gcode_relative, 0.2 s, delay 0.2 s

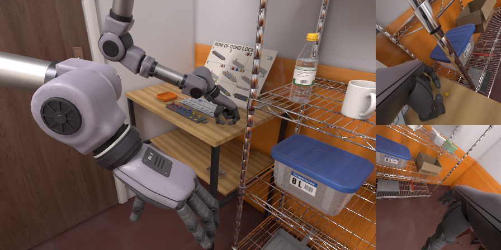R 167 -271 969, 0 0 -100, 100 0 0, 96, tips 15 -12 123, 26 105 124, 5 106 125, -16 106 122, -40 102 103. L 292 350 822, 0 0 -100, -97 -24 0, 4, tips 16 -33 108, 22 -60 110, 5 -43 74, -11 -40 66, -27 -38 59. Base. Camera 219 -541 1273, -8 89 -45, 100 9 -1

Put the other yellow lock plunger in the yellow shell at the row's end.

T2 G91 G1 X1.3 Y-2.3 Z-8.0 A-0.4 B-0.2 C0.3 S4.0
